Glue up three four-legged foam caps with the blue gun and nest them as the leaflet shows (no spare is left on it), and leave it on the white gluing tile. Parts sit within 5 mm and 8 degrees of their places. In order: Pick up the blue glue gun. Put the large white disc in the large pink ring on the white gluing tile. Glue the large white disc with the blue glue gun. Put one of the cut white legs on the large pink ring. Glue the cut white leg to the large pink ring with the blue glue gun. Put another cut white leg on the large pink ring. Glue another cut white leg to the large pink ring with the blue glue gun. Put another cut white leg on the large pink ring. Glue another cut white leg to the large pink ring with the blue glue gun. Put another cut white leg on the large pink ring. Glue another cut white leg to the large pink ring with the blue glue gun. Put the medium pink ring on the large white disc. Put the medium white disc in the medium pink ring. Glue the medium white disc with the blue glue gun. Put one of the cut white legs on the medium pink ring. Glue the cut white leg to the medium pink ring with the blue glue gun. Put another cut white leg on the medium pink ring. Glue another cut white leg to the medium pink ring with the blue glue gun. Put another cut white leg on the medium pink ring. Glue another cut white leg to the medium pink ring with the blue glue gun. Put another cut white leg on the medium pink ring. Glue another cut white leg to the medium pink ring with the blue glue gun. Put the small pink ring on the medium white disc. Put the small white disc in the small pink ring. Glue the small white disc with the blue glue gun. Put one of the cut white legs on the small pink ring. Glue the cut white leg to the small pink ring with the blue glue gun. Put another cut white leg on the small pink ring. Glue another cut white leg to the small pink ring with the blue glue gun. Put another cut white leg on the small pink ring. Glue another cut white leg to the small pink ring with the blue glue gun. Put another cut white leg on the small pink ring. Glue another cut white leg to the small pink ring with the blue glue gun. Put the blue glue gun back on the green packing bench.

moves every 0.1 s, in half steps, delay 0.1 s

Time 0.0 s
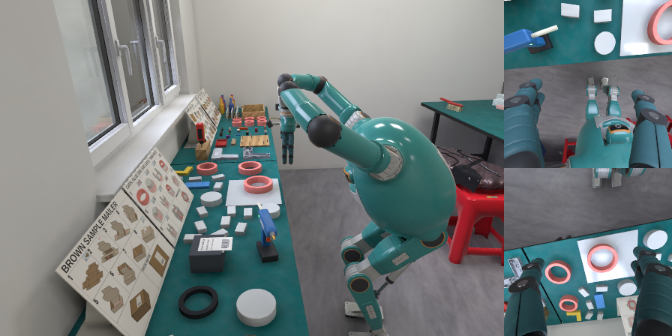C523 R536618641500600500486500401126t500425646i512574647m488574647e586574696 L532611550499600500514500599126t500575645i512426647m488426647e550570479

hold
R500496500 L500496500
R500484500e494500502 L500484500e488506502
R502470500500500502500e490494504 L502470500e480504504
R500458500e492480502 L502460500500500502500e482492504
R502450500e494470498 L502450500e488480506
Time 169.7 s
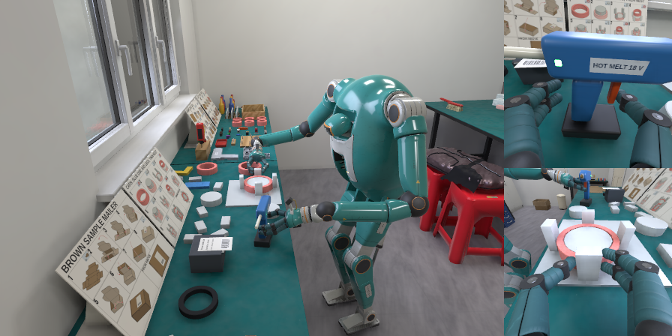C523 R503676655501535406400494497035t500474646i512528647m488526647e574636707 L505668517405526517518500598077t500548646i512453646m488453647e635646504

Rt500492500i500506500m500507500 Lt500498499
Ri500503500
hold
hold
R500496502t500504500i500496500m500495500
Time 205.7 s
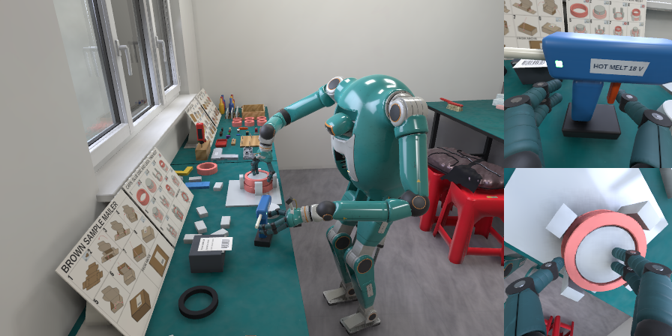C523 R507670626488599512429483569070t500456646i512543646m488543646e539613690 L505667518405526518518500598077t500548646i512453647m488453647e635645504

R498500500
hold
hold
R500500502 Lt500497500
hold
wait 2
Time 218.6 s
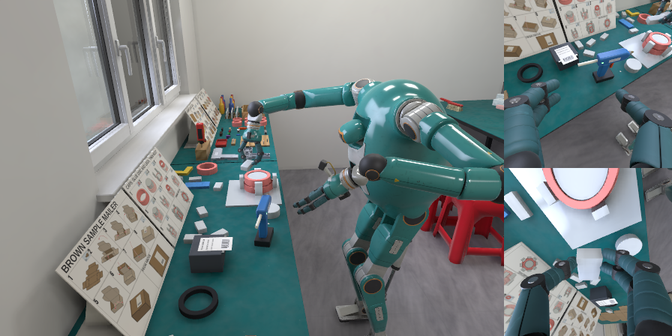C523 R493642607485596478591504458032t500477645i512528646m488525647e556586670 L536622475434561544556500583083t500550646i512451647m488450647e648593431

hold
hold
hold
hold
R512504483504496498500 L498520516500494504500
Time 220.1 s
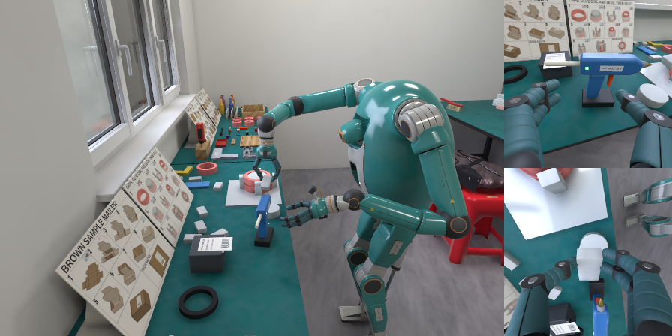C523 R513650575500600499598499482032t500477645i512528646m488525647e548589644 L525655508408532523524501597083t500550646i512451647m488450647e650645470

R510508445504496498500 L463546544
R502504462 L469530528500496502500
R500500480 L481514510
R499502494 L494504503500500500500
hold
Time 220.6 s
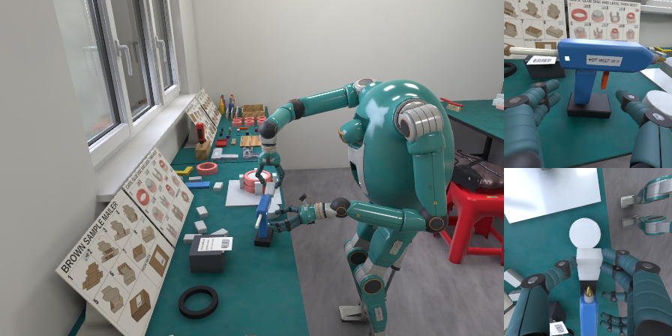C523 R514652564502600502599498484032t500477645i512528646m488525647e547589630 L517664517405526518518500598083t500550646i512451647m488450647e646654491

hold
R497502490 L485506506t500499500
R496504480502498500500 L469512513t500495500i500503500m500503500
R495502476 L463512514t500499500i500501500m500502500
R496500480 L467512510502500500500t500496500i500503500m500502500
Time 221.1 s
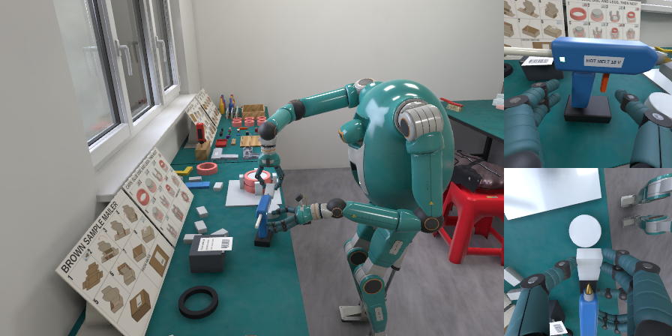C523 R514652562502600503599498485032t500477645i512528646m488525647e547589628 L513666519405526518519500598080t500548646i512452647m488451647e643655492

L472510505t500501500i500500499
L476506503500500500500i500499500
L480504498i500499500
L487504493
L493502495
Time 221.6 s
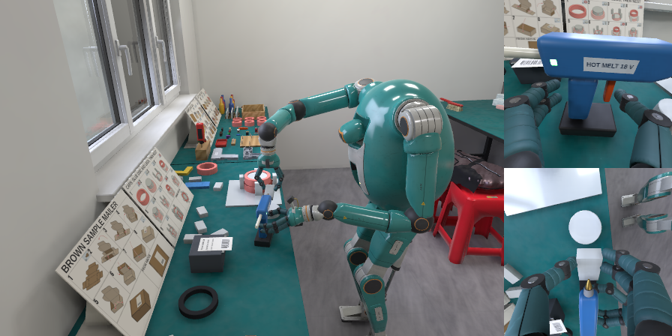C523 R513652560502600503599498485032t500477645i512528646m488525647e547589625 L506668519405526518519500598079t500548646i512452646m488452647e636656494

R500500498 L498500498
hold
Rt500505499 Lt500496500i500505500m500504500
hold
Lt500496500i500505500m500505500
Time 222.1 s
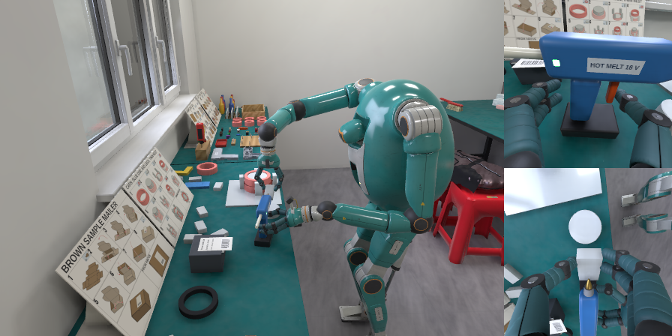C523 R513652560502600503599498485032t500477645i512528646m488525647e547589625 L505668519405526518519500598078t500548646i512452646m488453647e635656493

Lt500502500i500505500m500505500
Li500505500m500505500
Li500505500m500505500
Li500505500m500505500
Li500505500m500505500
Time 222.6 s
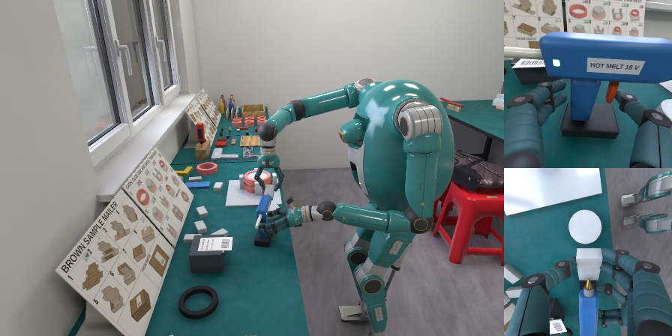C523 R513652560502600503599498485033t500477646i512528646m488525647e547589624 L506668519405526518519500598070t500548646i512461646m488461647e635656493

Li500505500m500505500
Li500505500m500505500
Li500505500m500505500
Li500505500m500505500
Li500505500m500501500
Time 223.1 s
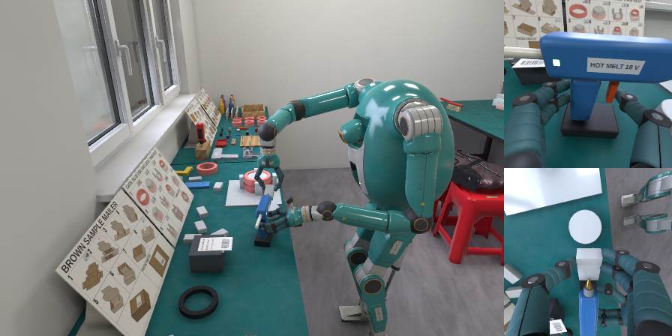C523 R513652560502600503599498485033t500477646i512528646m488525647e547589625 L506668519405526518519500598064t500548646i512467647m488467647e635656493

Li500505500
Li500501500
Lt500493500i500504499m500506499
Lt500482498i500512497m500514497
Lt500473495i500519494m500521494
Lt500474495i500521494m500522494
Lt500475494i500524493m500526493
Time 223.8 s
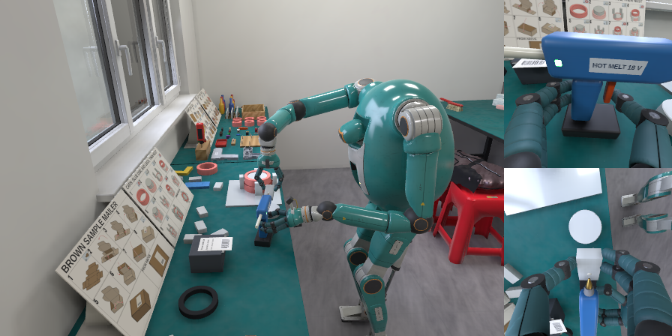C523 R513652560502600503599498485033t500477646i512528646m488525647e547589625 L505668519405526518519500598049t500538645i512474646m488472646e635656493

Lt500475494i500524493m500525493
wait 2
Lt500481496i500517495m500518495
Lt500493499i500506499m500506499
Lt500501500i500499500m500499500
Lt500502500i500498500m500498500
Lt500502500i500497500m500497500
Lt500501500i500498500m500498500
Lt500508500i500482500m500484500
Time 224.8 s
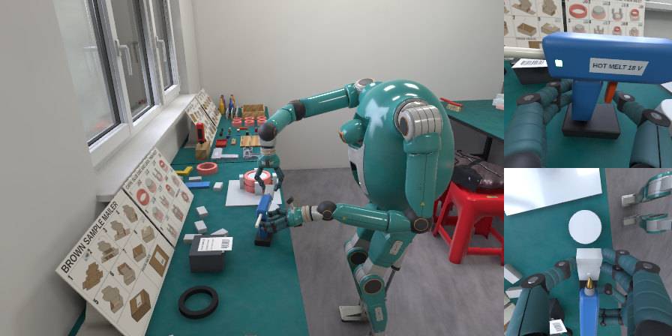C523 R513652560502600503599498485033t500477646i512528646m488525647e547589625 L506668519405526518519500598056t500544645i512472647m488469647e635656493

Lt500511500i500478499m500480499
Lt500510500i500482499m500484499
Lt500504500i500494499m500494499
Lt500497500m500501500
Lt500493500
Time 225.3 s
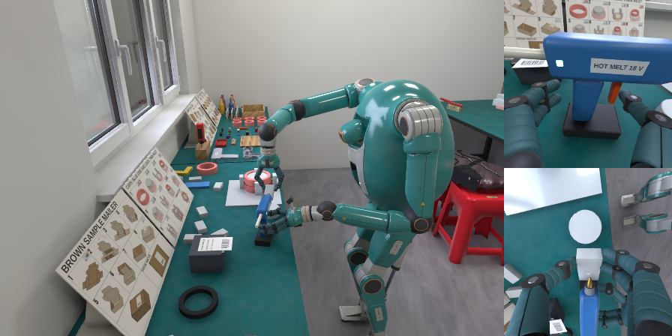C523 R513652560502600503599498485033t500477646i512528646m488525647e547589625 L506668519405526518519500598086t500555645i512452646m488452646e635656493

R501500506 Lt500493500
R505500528500500498500 Li500501501
R502498552
R475488569502498502500
R444478580505494506500e497472545 Lt500498500
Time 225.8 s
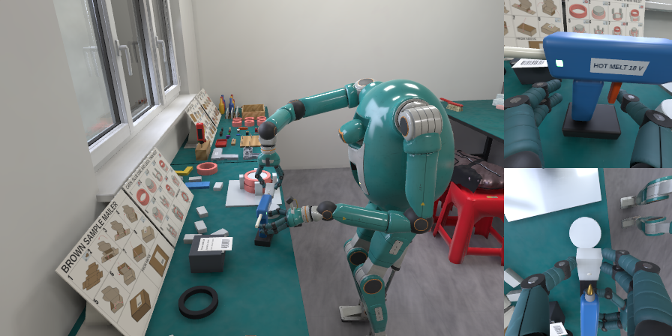C523 R514652565503600503599498485033t500477646i512528646m488525647e547590630 L506668519405526518519500598079t500549645i512453647m488453647e635656493

R429474588513486511500 L500500498t500498500
R428476596522476518500
R432482600528468521500 Lt500497500
R437488605535464524500
R441492607541460524500
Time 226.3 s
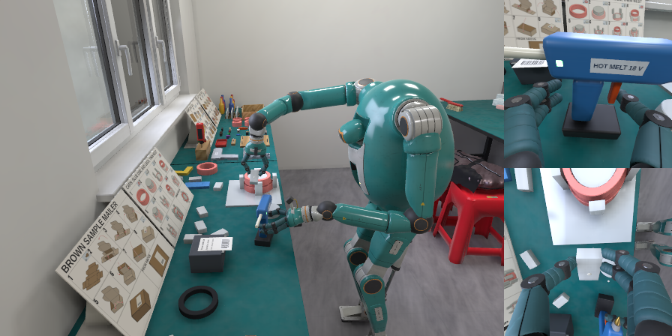C523 R496646590489598516599510503033t500477646i512528646m488525647e547582641 L506668519405526518519500598078t500549645i512453647m488453647e635656493

R448496610547458523500
R452504612553458522500
R458510613557458522500 Lt500497501
R468516610560462518500e509494529
R477524605562466515500t500507498i500497499m500491497e508502521
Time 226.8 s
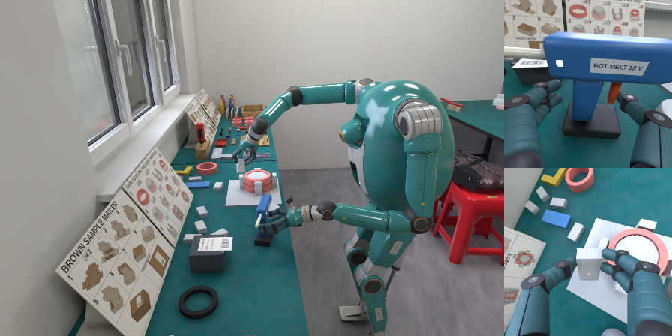C523 R482646621458578546586519547033t500477646i512528646m488525647e549578651 L506668519405526518519500598078t500548645i512453647m488453647e635656493

R490532590558472512500m500490497e505514513 Lt500497500
R506542574551478509500t500508498i500496499
R526552554539484506500t500507498i500498500m500491498
R540558536525490505500t500505499i500499500m500493498
R542548516512496503500
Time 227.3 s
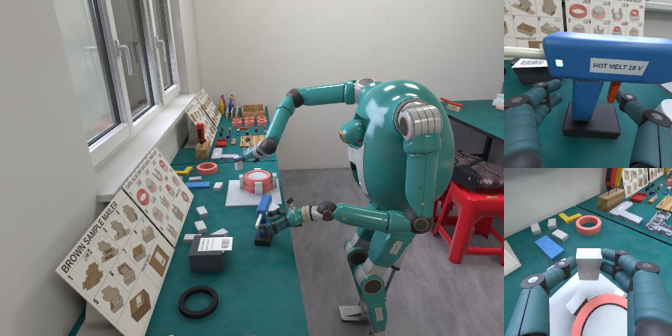C523 R480655643438546563570497571032t500477646i512527646m488525646e551582656 L506668519405526518519500598077t500548646i512453647m488453647e635656493

R534536502
R520520496i500499500 Lt500497499
hold
hold
R500500500
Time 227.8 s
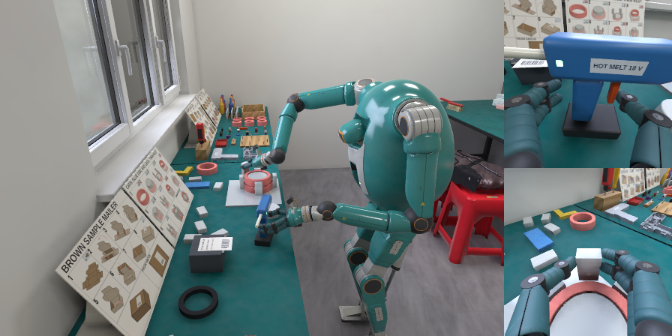C523 R487662645436542565569494572033t500476646i512527646m488525646e552588656 L506668519405526518519500598077t500547645i512453647m488453647e635656493

R502502500
R506510495500500502500
R509518491500498504500
R509516491
R509508493500498502500 Lt500498501
R505502493
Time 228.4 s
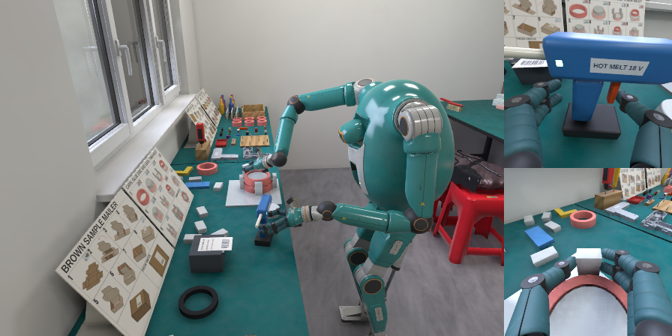C523 R489665644435541564569495573033t500476646i512527646m488525646e552590655 L505668519405526518519500598077t500547645i512453647m488453647e635656493

hold
Lt500497500
hold
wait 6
R502500500
hold
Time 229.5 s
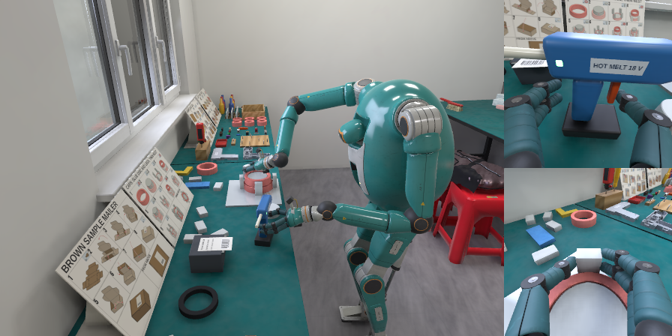C523 R490665643434540564568495573033t500476646i512527646m488525646e552590655 L506668519405526518519500598077t500548646i512453647m488453647e635656493

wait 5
R500500498
hold
hold
hold
hold
Lt500498499
hold
hold
R500500502 Lt500497500
R498500504
hold
hold
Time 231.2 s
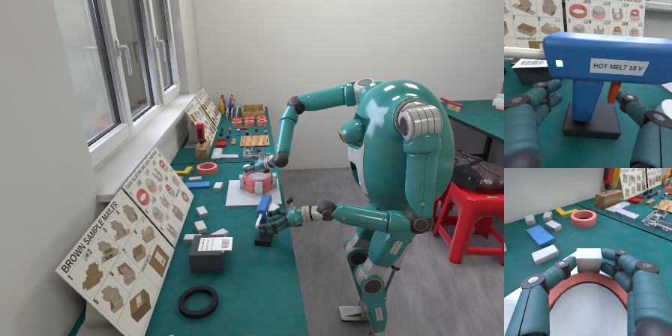C523 R490665643434540564568495573033t500476646i512527646m488525646e552590655 L505668519405526518519500598077t500548645i512453647m488453647e635656493

hold
Rt500503499m500497499
Rt500499500i500499500m500499500
Rt500498500i500502500m500501500 Lt500497501
Rt500497500i500503500m500503500
Rt500496500i500505500m500504500
Ri500502500
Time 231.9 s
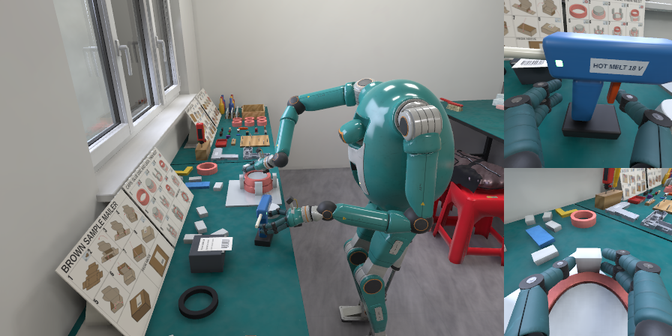C523 R490665643434540564568495573036t500474646i512528646m488526646e552590655 L506668519405526518519500598077t500548646i512453647m488453647e635656493

Rt500496500i500499500
hold
R504490496t500495499i500502500m500504500 L506498501t500501500i500497500m500497500
R511470489 L519496504
R516452482498502500500 L536490502t500502500
R516444480492502503500t500499500 L554486496e551492488
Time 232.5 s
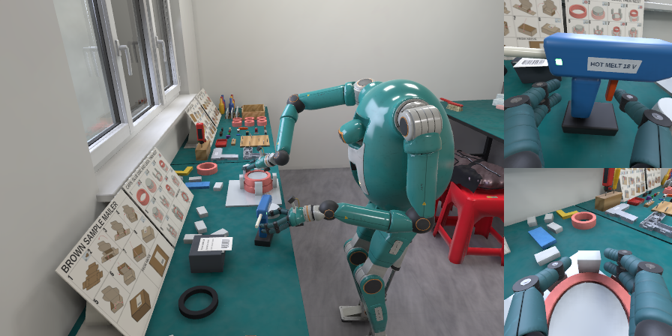C523 R491661642434540564568495573048t500466645i512531646m488532646e552588656 L508667519405526518519500598080t500548646i512451647m488451647e637656493

R508452481483506508500 L560474481498502498500t500502500
R498468484469510513500 L562456461497506494500
R492484485458514517500 L556440440495512487500
R490490485450520519500 L544426425492520481500
R488494481444524520500 L533420418491524477500
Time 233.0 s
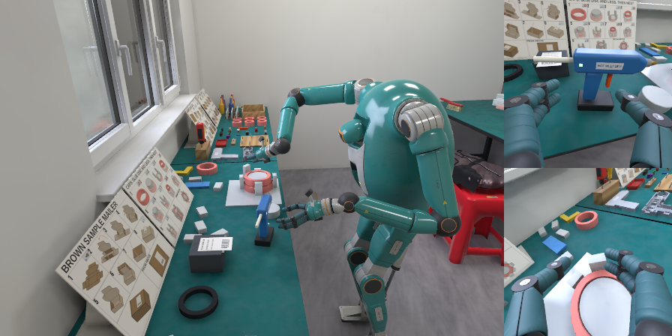C523 R492652637435549558573521564050t500466645i512532646m488533646e553582661 L524656509408533523525501597082t500550646i512451647m488451647e649650479

R488496481438526521500 L527420417491524477500e477380340
R488496481436530519500 L523418419489526477500e481358357
R488498481435534517500 L522420421490526479500
R486496481437534515500 L520422423492524479500
R488500481443534512500 L516430428494522481500e496356440
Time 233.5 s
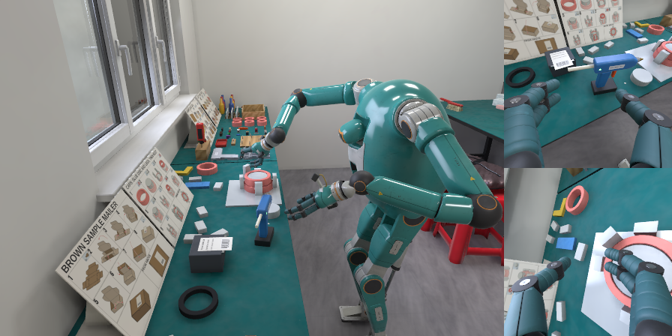C523 R489652632438566544578558524050t500466645i512532646m488533646e557585668 L531637490422551537545503589082t500550646i512451647m488451647e645616438

R488500485447534510500 L511436438496520484500
R490502485454530507500 L509452457499512490500
R491502487462526504500 L507468471499506494500
R493500489468522501500 L504484485
R495500490474518501500
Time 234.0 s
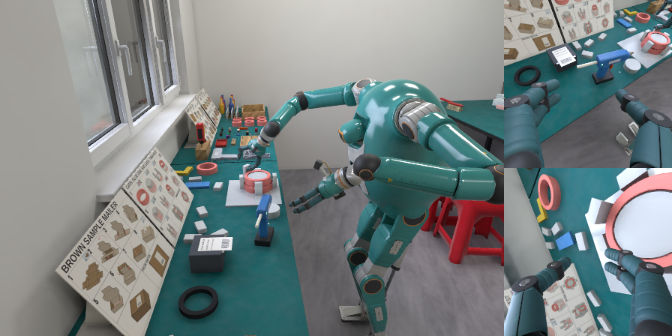C523 R486652627443577528572563472050t500466645i512532646m488533646e560589671 L535622476435561545557500582082t500550646i512451647m488451647e645593430

R495502492482512502500
R495502492488508501500
hold
R500500498
hold
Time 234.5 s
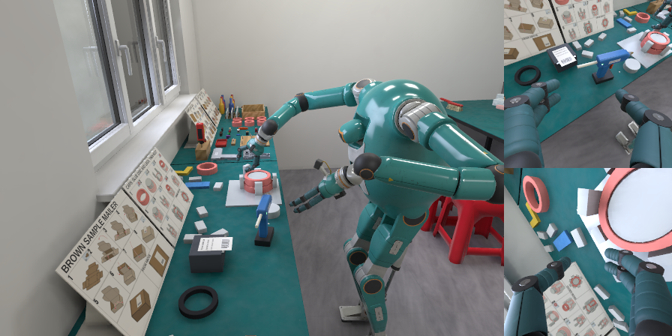C523 R485653625446581522568558455050t500466645i512532646m488533646e560590672 L535622475435562545557500582082t500550646i512451647m488451647e645593430

hold
B500500502
B501499510
B503499523
B505499538
B507498551
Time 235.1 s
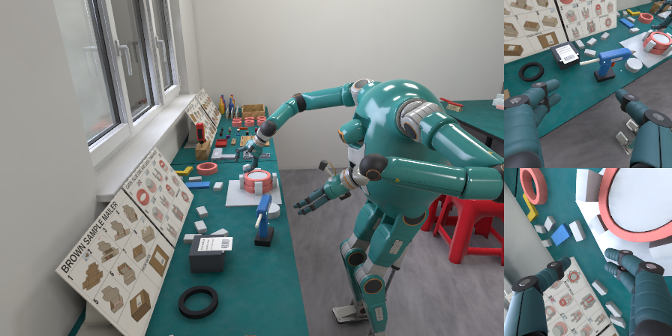C523 R483653621445581520569558457050t500466645i512532646m488533646e557590670 L537622473434562543554500584082t500550646i512451647m488451647e649593430

B508498562
B509498569
B509498572
B509498574
B509498572
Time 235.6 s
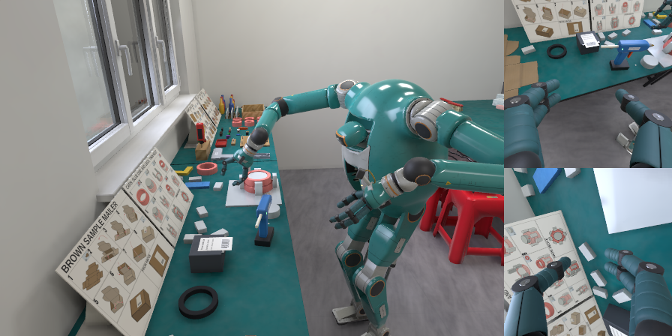C523 R470653581442581506578558477050t500466645i512532646m488533646e531590650 L560622452425562525531500595082t500550646i512451647m488451647e675593438

R500500500 B508498566
B507498557
B506498546
B504499534
R500500500 B502500519
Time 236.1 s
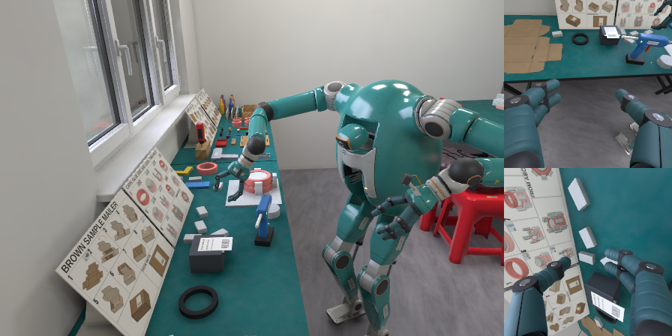C523 R467653547442581493581558494050t500466645i512532646m488533646e511590625 L583622440422562508510500599082t500550646i512451647m488451647e700593452

hold
hold
hold
hold
hold
